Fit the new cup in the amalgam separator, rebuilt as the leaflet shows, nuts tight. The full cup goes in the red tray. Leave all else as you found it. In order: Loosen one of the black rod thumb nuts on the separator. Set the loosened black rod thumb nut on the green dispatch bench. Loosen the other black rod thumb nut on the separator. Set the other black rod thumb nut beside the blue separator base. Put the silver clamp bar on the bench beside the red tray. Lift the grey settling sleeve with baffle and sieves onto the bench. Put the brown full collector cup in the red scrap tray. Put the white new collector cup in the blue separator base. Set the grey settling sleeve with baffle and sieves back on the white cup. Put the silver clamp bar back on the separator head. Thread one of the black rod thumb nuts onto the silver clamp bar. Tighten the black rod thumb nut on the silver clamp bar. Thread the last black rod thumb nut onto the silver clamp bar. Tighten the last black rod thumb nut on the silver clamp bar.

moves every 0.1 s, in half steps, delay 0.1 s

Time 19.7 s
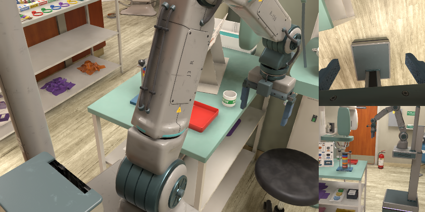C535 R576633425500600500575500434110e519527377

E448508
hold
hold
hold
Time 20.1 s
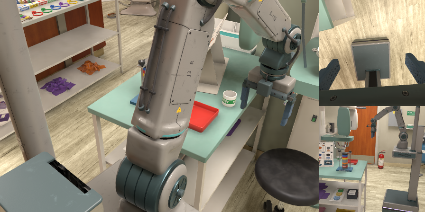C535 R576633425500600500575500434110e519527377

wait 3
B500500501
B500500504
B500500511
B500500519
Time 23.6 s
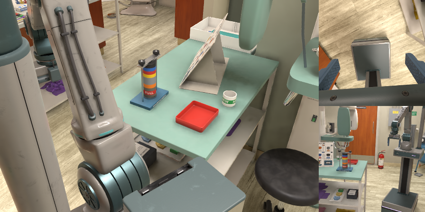C535 R423633440500600500578500562110e459527375

B500500543
B500500536
B500500529
B500500522
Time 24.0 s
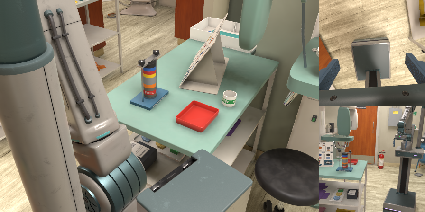C535 R411633431500600500570500571110e455527372

R501500502 B500500515
B500500508
B502500502
R503498501 B508500500
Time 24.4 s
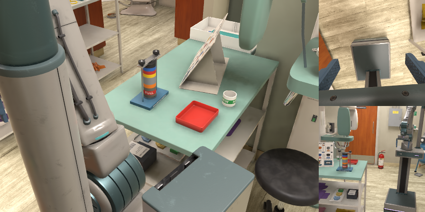C535 R408633428500600500567500574110e454527371

R501500502 B518500499
B528500499
B537500499
B546500500
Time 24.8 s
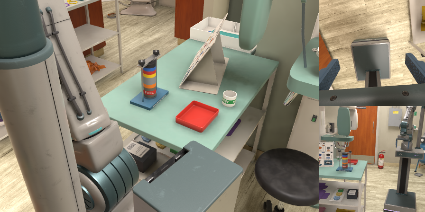C535 R402633434500600500567500574110e447527378

B553500500
B559500500
B563500500
B567500500
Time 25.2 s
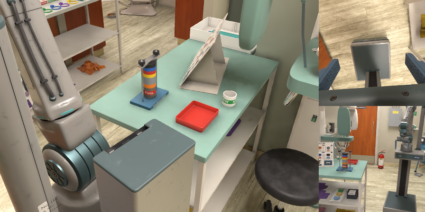C535 R385633450500600500568500574110e429527394

B570500500
B571500500
B571500500
B569500500
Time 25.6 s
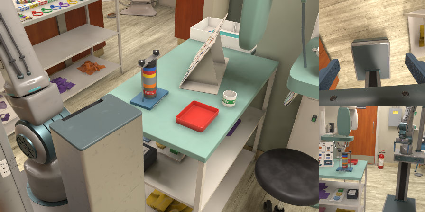C535 R363633470500600500567500574110e407527414

B566500500
B562500500
B556500500
B549500500
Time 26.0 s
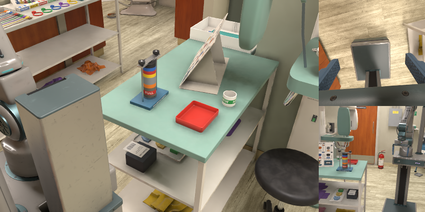C535 R342633489500600500568500574110e387527432

B541500500
B533500500
B524500500
B514500500
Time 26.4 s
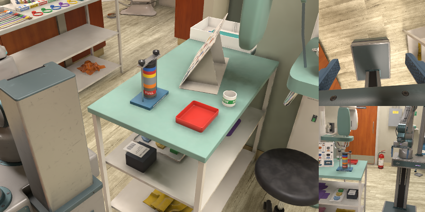C535 R330633500500600500568500574110e376527442

hold
B501500495
B502500488
B503500479
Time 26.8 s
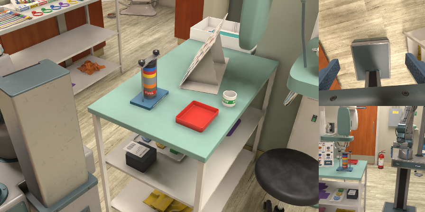C535 R329632502500600500568500573110e375527444

B504500471
B506500464
B507500457
R500500503 B508500450
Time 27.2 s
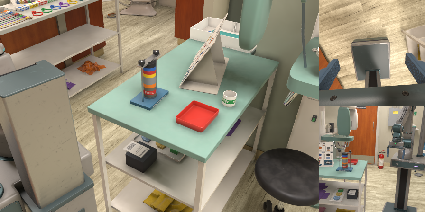C535 R336633510500600500574500567110e377527449

B509499444
B510499439
R501500501 B511499434
B512499429
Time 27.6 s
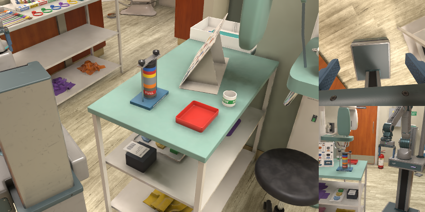C535 R350633524500600500584500554110e381527457

B512499425
B513499421
B513499418
B514499415
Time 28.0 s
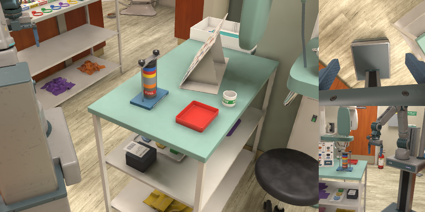C535 R373632539500600500594500534110e388527467

B514499414
B514499413
B514499413
B514499414
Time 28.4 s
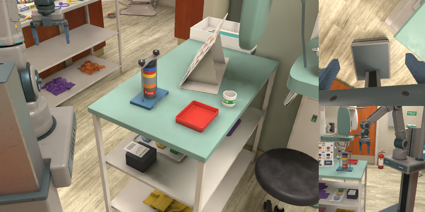C535 R398633548500600500599500512110e395527473

B514499415
B513499417
B513499420
B513499424
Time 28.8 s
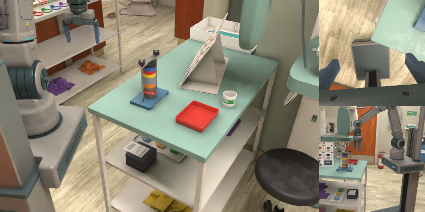C535 R432633551500600500599500484110e410527481

B512499428
B511499432
B510499438
B509499444
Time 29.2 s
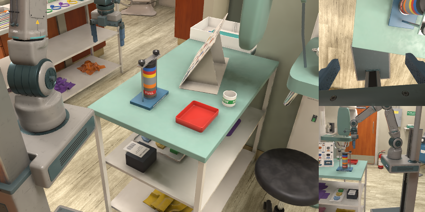C535 R454633548500600500594500466110e418527483

B508499450
B507499456
B506499464
R498500501 B505499471
